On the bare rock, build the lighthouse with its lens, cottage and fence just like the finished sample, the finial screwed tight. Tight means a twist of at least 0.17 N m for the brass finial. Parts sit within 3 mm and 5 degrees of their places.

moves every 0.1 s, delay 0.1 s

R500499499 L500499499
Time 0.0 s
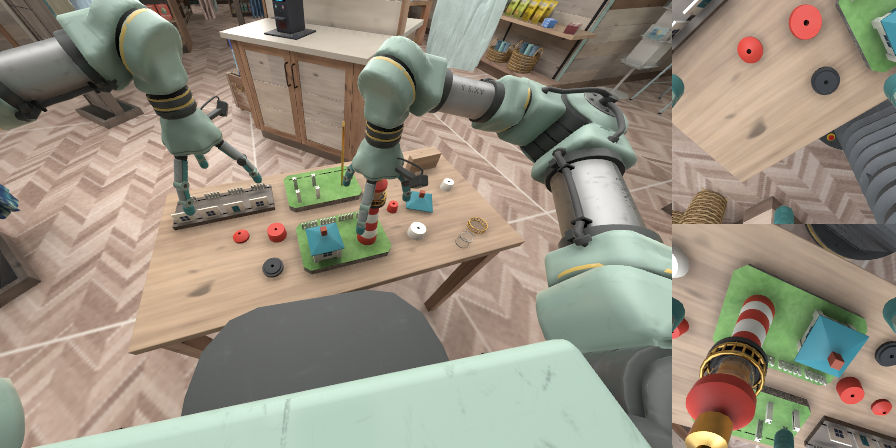C552 R516590338500600500401500484142t500418647i571541647m429541647e584545330 L434580343500600500599500516142t500582647i571459647m429459647e383531294

R501493499500499500500 L496495498
R502484499500498500500 L489490497
R506471498500496500500 L480482495
R511458497500494500500 L473476494
R522449495500492500500 L470474493
R534444493500491500500 L472476494
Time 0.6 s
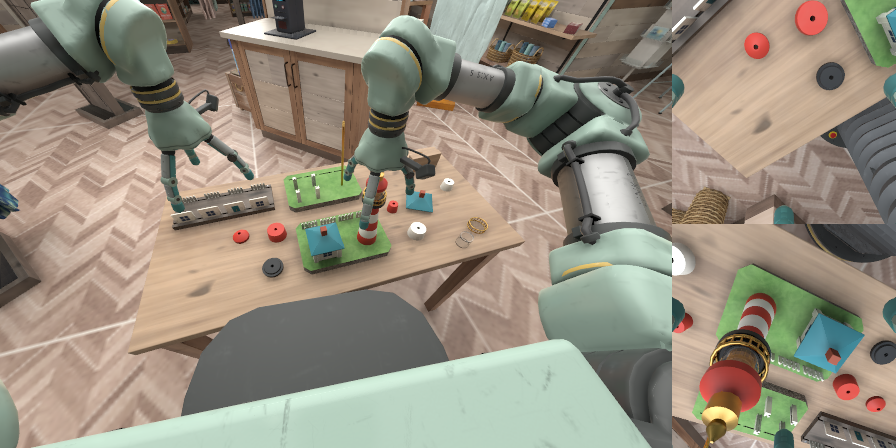C552 R518584338500600500402500480142t500418647i571541647m429541647e585541329 L429577342500600500599500516142t500582647i571459647m429459647e381528291

R548447491500491500500 L480482495
R559455490500492500500 L489489497
R564468489500492500500 L496494498
R563482489500492500500
R554493490500492500500
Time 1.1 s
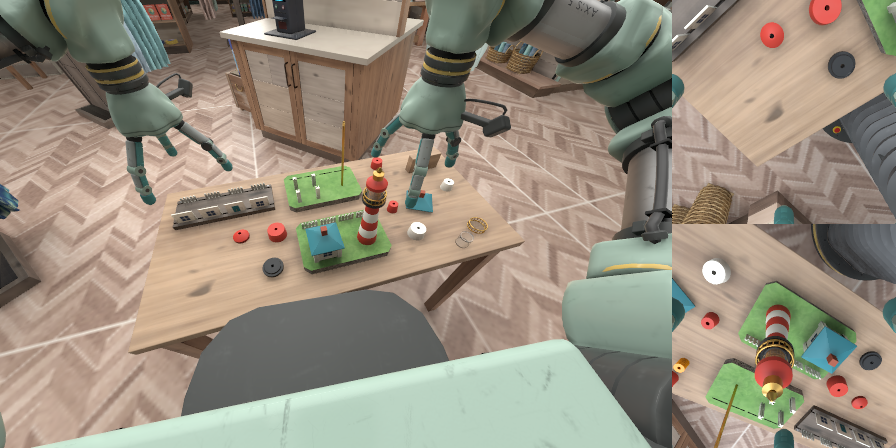C552 R538564335500600500405500469142t500418647i571541647m429541647e603526318 L425569339500600500598500517142t500582647i571459647m429459647e382522284

R543501492500493499500
R528503494500495499500
R516503497500497499500
hold
hold
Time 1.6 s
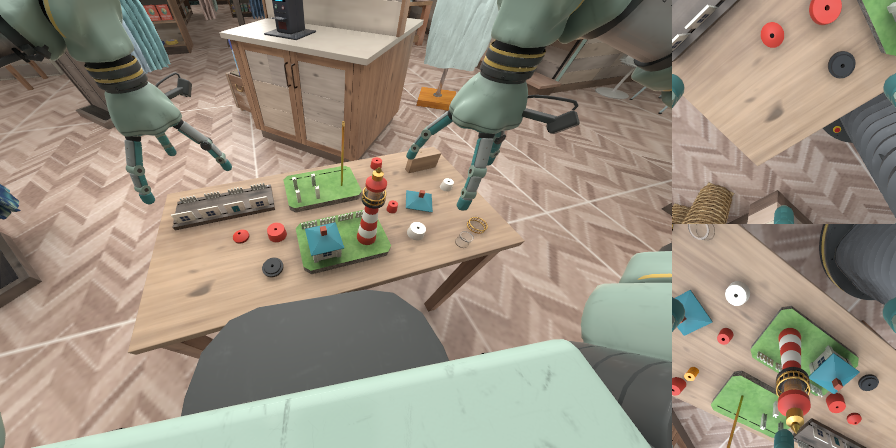C552 R555566333500600500408500460142t500418647i571541647m429541647e617529309 L426571339500600500598500518142t500582647i571459647m429459647e383525284

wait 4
R499498498 L499498498
R499497497 L499498497
hold
hold
hold
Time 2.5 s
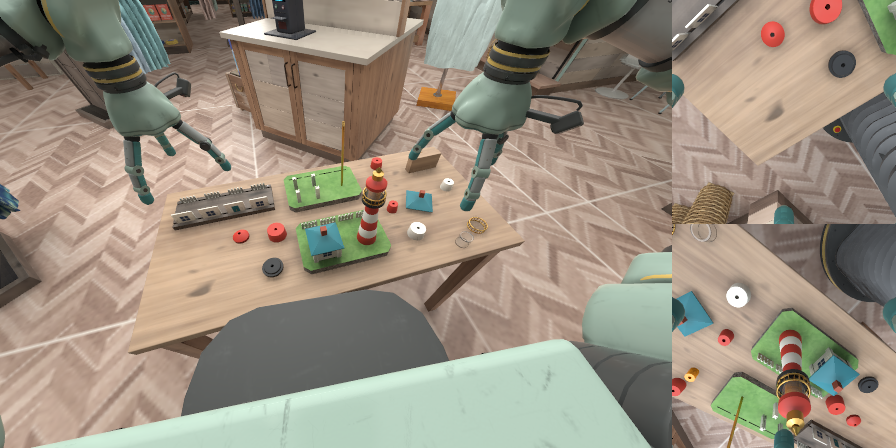C552 R551565333500600500408500461142t500418647i571541647m429541647e613528308 L421570341500600500599500516142t500582647i571459647m429459647e378524287

hold
B500500499
B501500494
B502499485
B504498473
B505497462
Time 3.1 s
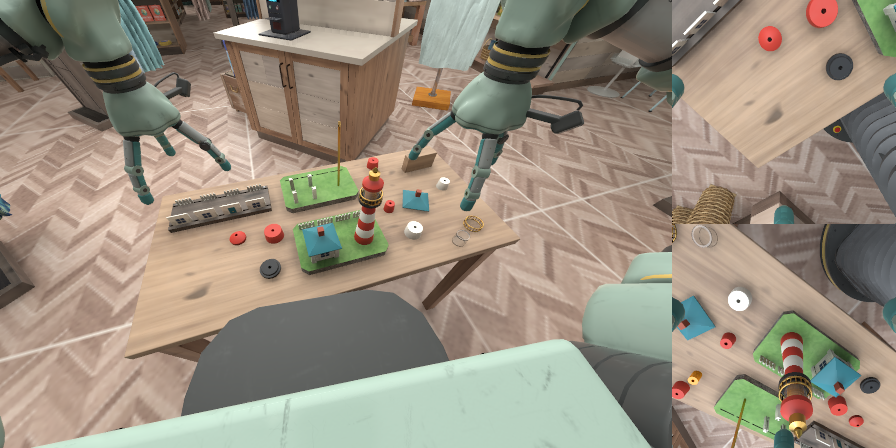C552 R551564333500600500408500461142t500418647i571541647m429541647e613528308 L421570341500600500599500516142t500582647i571459647m429459647e378524287

B507497452
B508496444
L501498499 B510496435
B510495428
B511495422
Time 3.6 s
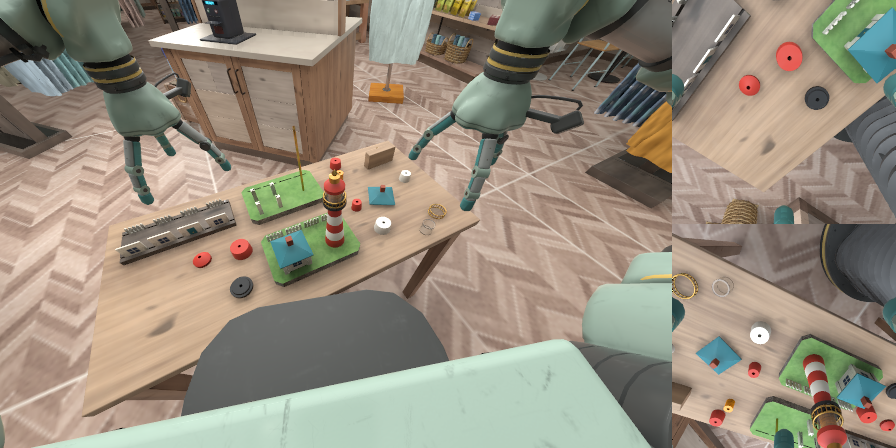C553 R559567334500600500408500461142t500418647i571541647m429541647e620530309 L429572341500600500599500517142t500582647i571459647m429459647e386526287

B512494419
B512494416
B512493414
B512493414
B512494416
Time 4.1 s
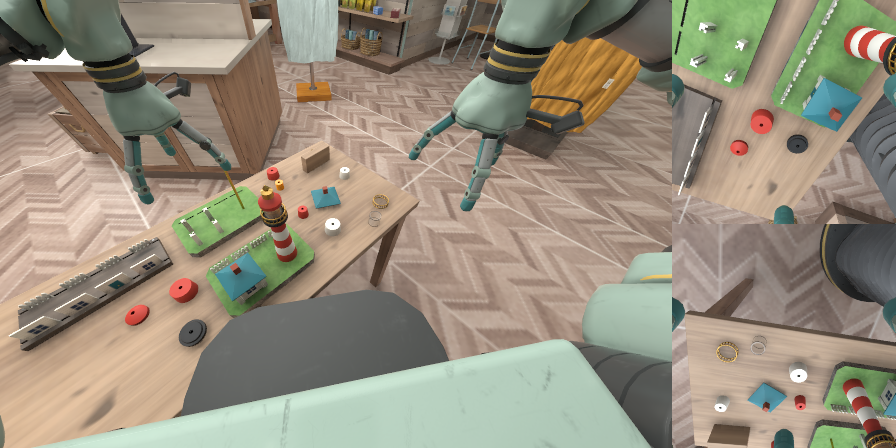C552 R557567333500600500406500465142t500418647i571541647m429541647e615531308 L428573345500600500599500513142t500582647i571459647m429459647e380527288

B511495420
B511495424
B510495430
B509495437
B508496446
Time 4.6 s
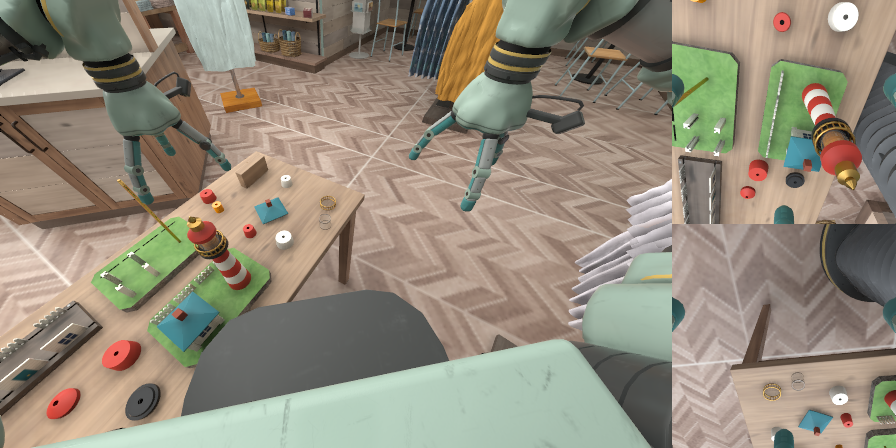C552 R557567332500600500407500463142t500418647i571541647m429541647e616531308 L427573343500600500599500514142t500582647i571459647m429459647e381527287

B507497455
B505498465
B503499476
B502499488
hold
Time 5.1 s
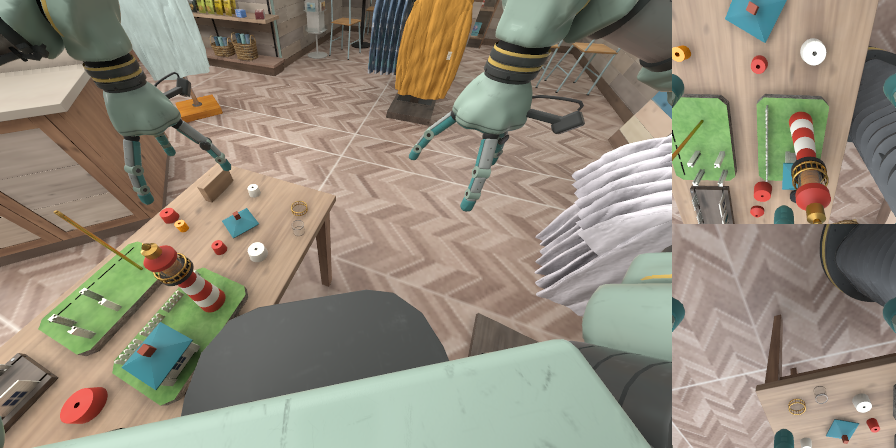C552 R553570327500600500408500462142t500418647i571541647m429541647e614533302 L424575336500600500599500515142t500582647i571459647m429459647e379529282

hold
L499499499t500499500i499501500m501501500
L497496496500499500500t500491500i492505500m508505500
L495493492500497500500t500488500i490506500m510506500
L490491485500493500500t500489500i490505500m510505500
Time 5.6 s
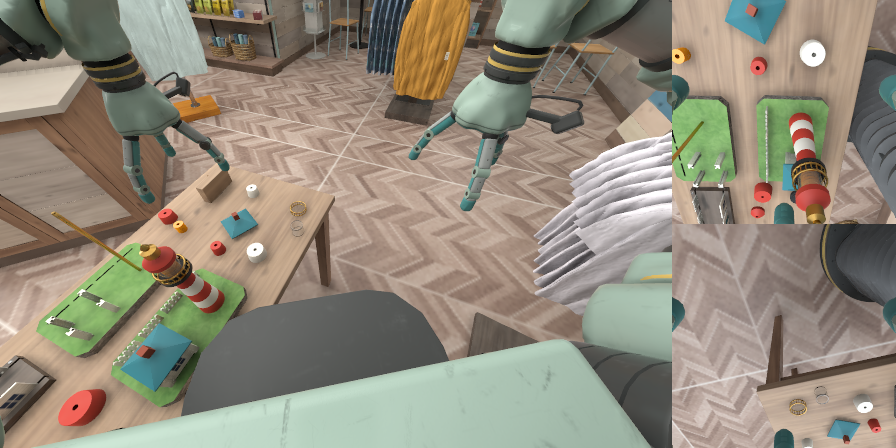C552 R553569327500600500408500462142t500418647i571541647m429541647e614533302 L423575336500600500599500516142t500579647i569461647m431461647e379529282

L485492479500490500500t500492500i491505500m509505500
L479495473500485500500t500494500i490505500m510505500
L474498469500481500500t500495500i490506500m510506500
L469502465500477500500t500495500i491506500m509506500
L466505462500475500500t500493500i490506500m510506500
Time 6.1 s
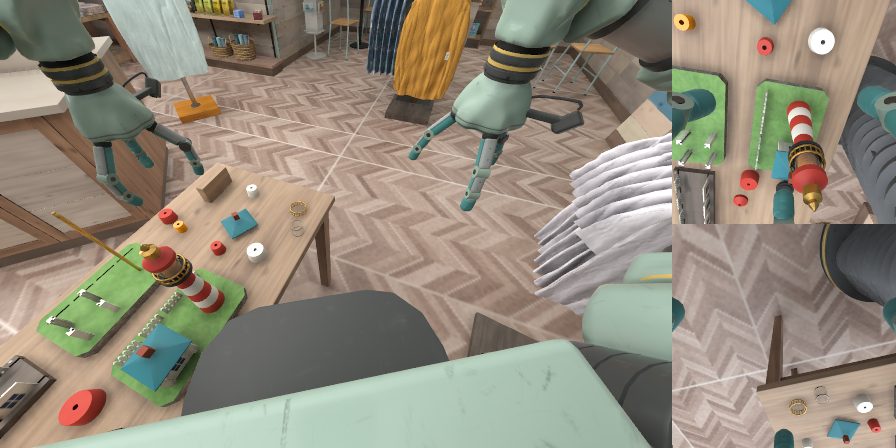C552 R553569327500600500408500462142t500418647i571541647m429541647e614533302 L416573327500600500595500532105t500564647i551470647m449470647e374529275

L464508460500474500500t500492500i490506500m510506500
L463510460500473500500t500492500i490506500m510506500
L463511461500473500500t500492500i490506500m510506500
L462512462500473500500t500492500i489506500m511506500
L462514463500473500500t500491500i489506500m511506500
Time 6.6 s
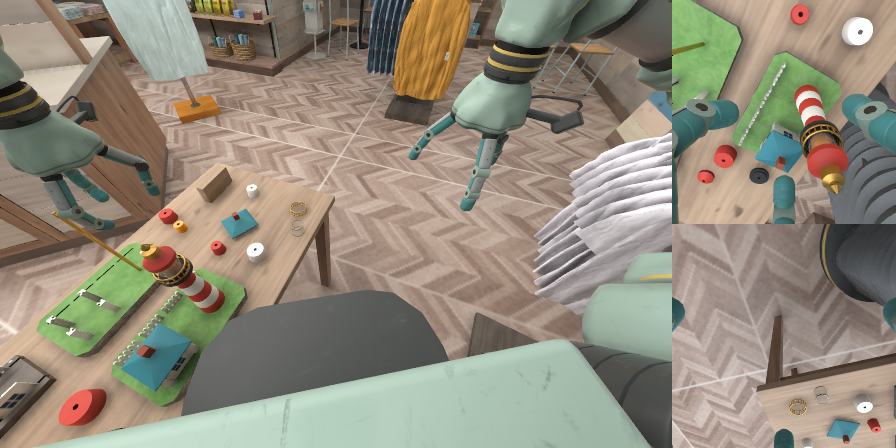C552 R553569327500600500408500462142t500418647i571541647m429541647e614533302 L402577313500600500578500563075t500552647i537479647m463479647e363534260

L462515463499473500500t500489500i489506500m511506500
L462517463499473500500t500488500i489506500m511506500
L461518464499473500500t500488500i489506500m511506500
L461519465500473500500t500487500i495503500m505503500
L461520466500473501500t500487499i495503499m505503499
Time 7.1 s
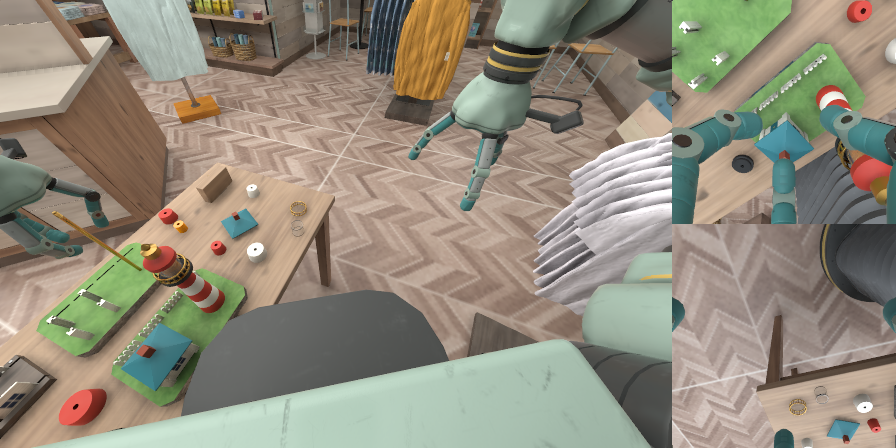C552 R553569328500600500408500462142t500418647i571541647m429541647e614533302 L388583300500600500551500586040t500535647i521488647m479488647e356542242

L461520467500473501500t500487499
L462521467499473501500t500493497i488507495m512507495
L461522468499473500500t500498500i498501500m501501500
L461523469500473500500t500496499i494503498m506503498
L461523470500473500500t500485494i485509491m515509491
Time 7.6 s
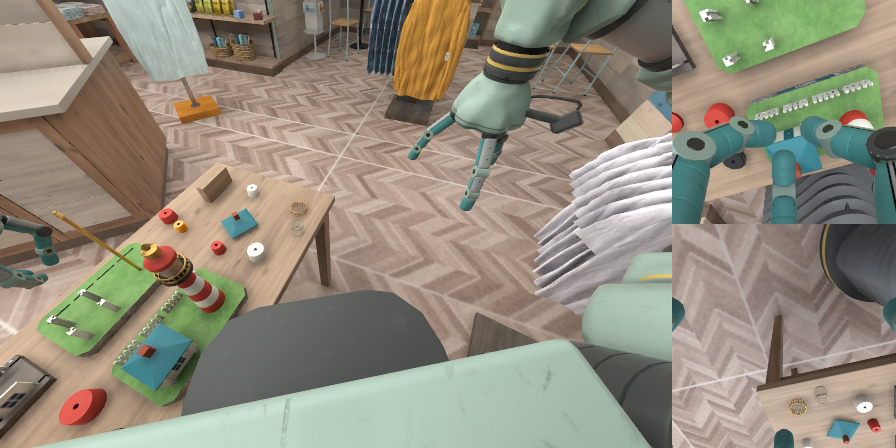C552 R553569328500600500408500462142t500418647i571541647m429541647e614533303 L374590289500600500521500598019t500522645i513492644m487492644e353550225

L461524470500473501500t500500501i502499501m498499501
L461524471500473501500t500503502i507496503m493496503
L461525471500473501500t500507504
L461526472500473500500
L461527473500473500500
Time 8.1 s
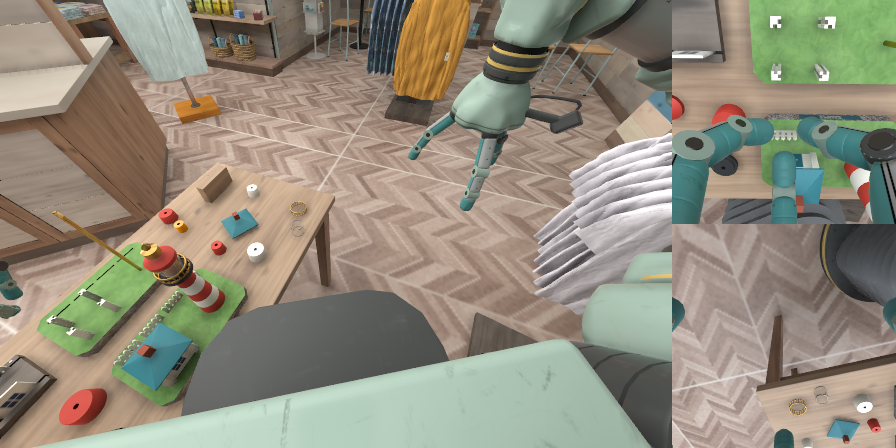C552 R553569328500600500408500462142t500418647i571541647m429541647e614533303 L359600279500600500485500599020t500520646i515491646m485491646e354557210

L461528473500473500500
L462528474500473501500e506511479
L462529475500473501500e505511483
L462529476500473501500e505513485
L462530477500473501500e504509488
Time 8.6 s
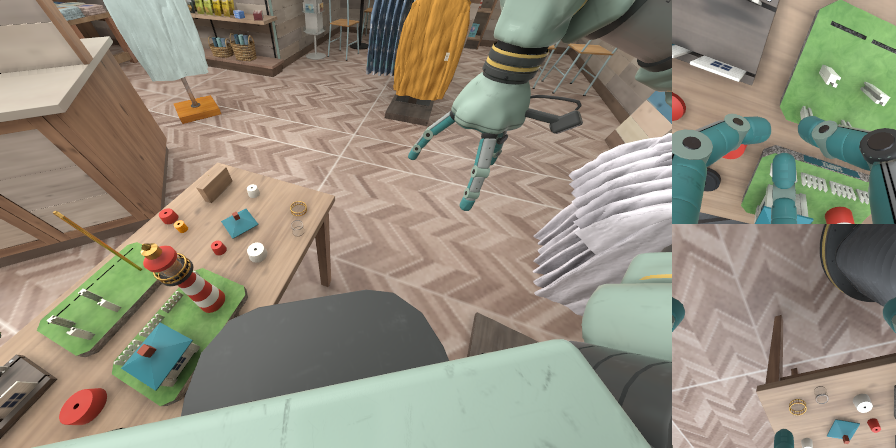C552 R553569328500600500408500462142t500418647i571541647m429541647e614533303 L342612268501600500449500586023t500520647i517490646m483490646e356561200

L462531477500473501500e503509492
L463532478500473501500
L464533479500473500500
L467532481500474500500
L469530484500475501500
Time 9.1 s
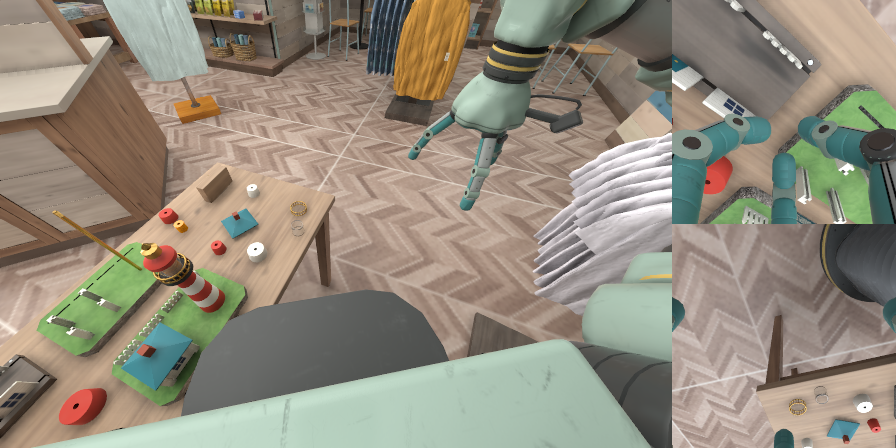C552 R553569328500600500408500462142t500418647i571541647m429541647e614533303 L329624261500600500424501565023t500520647i517490646m483490646e357564197

L474526487500479501500
L479523489500482501500
L485519492500487501500
L490515494500491501500
L494509496
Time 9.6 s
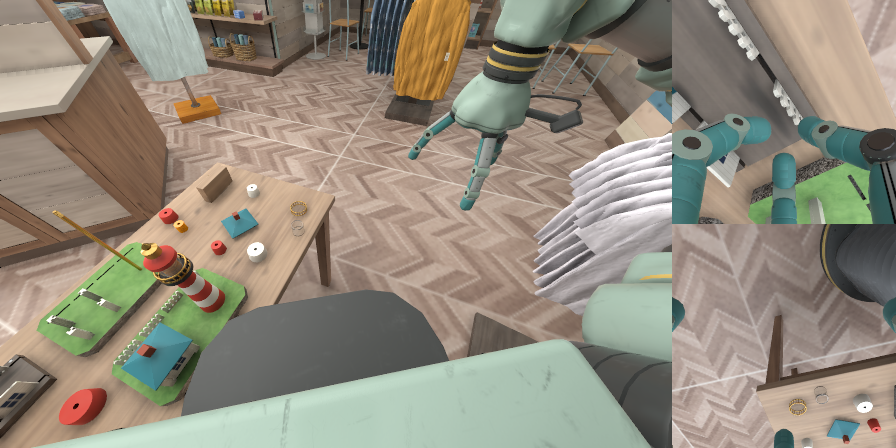C552 R553569328500600500408500462142t500418647i571541647m429541647e615533303 L318635256500600499409501540023t500520647i517490646m483490646e357565198

L498504498
hold
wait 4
L502498500
L502498501
hold
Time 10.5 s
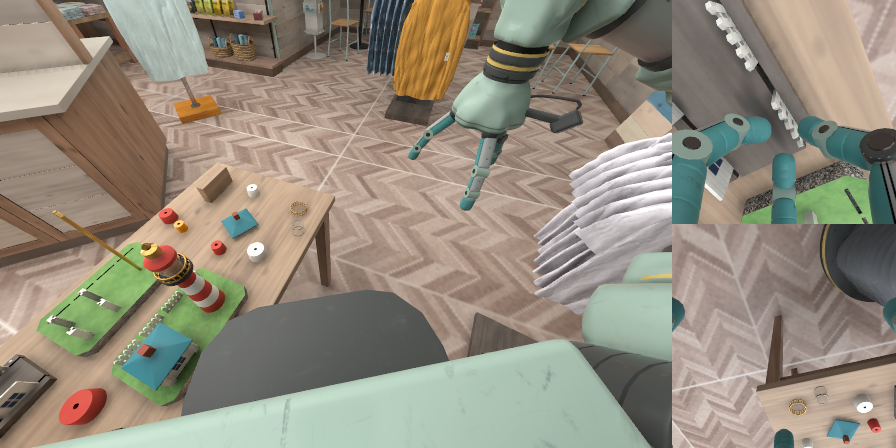C552 R553569328500600500408500462142t500418647i571541647m429541647e615533303 L317637256500600499407500538023t500520647i517490646m483490646e357565199

hold
hold
hold
L502503499501500499500
L502509500
L502516500
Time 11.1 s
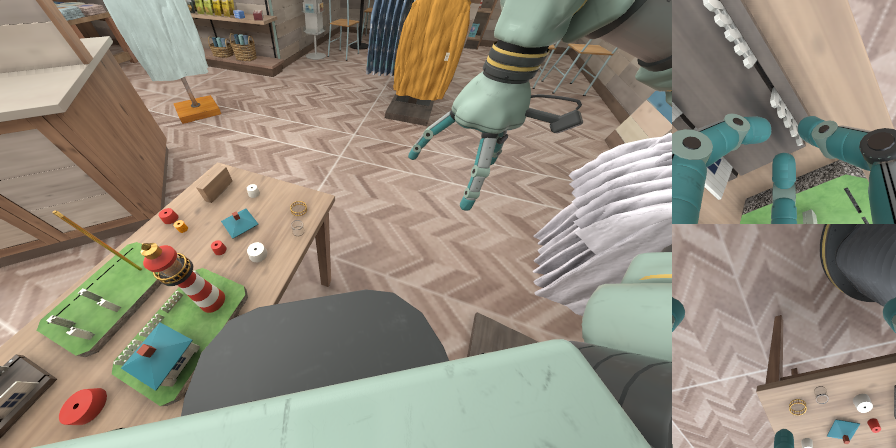C552 R553569328500600500408500462142t500418647i571541647m429541647e615533303 L317638256500600500407500538023t500520647i517490646m483490646e356565199

L502521500
L501521499
L501519498
L501512499
L501506499
